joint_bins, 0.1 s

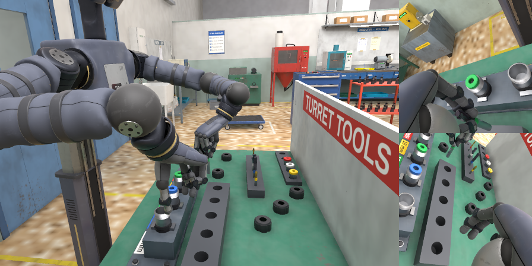R joints 48 74 -45 89 113 -78 -66, 478 -396 230, 0 0 -100, 26 96 0, 53, tips 15 13 125, 23 81 125, 6 81 126, -10 41 66, -21 40 59. L joints 74 13 -83 78 111 -86 -85, 443 -37 176, 1 0 -100, 84 54 0, 2, tips 15 -36 123, 24 -52 125, 7 -55 125, -10 -43 56, -22 -42 51. Torso joints 812. Base. Camera 646 -811 494, -27 92 -29, 96 27 -4

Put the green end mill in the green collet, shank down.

129 128 130 113 129 119 116 142 128 128 128 128 128 128 128 128 128 128 128 128 128 128 128 129 131 127 142 126 139 149 0 128 128 128 128 128 128 128 128 128 128 128 128 128 128 128 128 128 128 128
